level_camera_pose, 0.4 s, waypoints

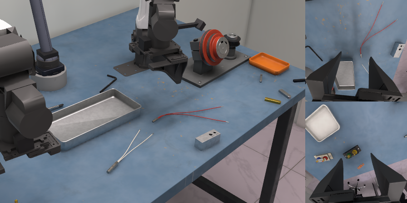R -237 630 764, 1 100 3, 82 -3 57, 75. L 81 639 1148, -1 100 0, 48 0 -88, 75. Camera 751, 3 54 84, 100 -5 0
R441657441501600503582497557075 L520660537499600500548500412075

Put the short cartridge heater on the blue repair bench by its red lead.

L520660537499600500548500412074
